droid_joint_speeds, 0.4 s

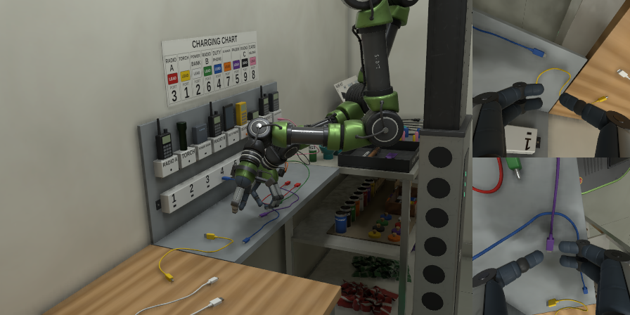R joints -56 15 63 -39 -62 -92, 415 184 31, 3 17 -99, -97 25 2, 21, tips 0 -19 129, 12 19 131, -12 19 131. L joints 20 -15 109 -42 -77 -84, 390 417 112, 28 13 -95, -29 96 4, 21, tips 0 20 129, 12 -18 131, -12 -19 131. Torso joints 816. Base. Camera -281 1555 646, 48 -83 -27, -87 -49 -6

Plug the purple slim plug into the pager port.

[0.01, -0.01, 0.01, 0.00, 0.01, -0.01, 0.83, 0.000, 0.000, 0.000, 0.000, 0.000, 0.000, 0.000, 0.000, 0.000, 0.00, 0.00, 0.00, 0.00, 0.00, 0.00, 0.83, 0.000, 0.000, 0.000, 0.000, 0.000, 0.000, 0.000, 0.000, 0.000, 0.000, 0.000, 0.000, 0.000]
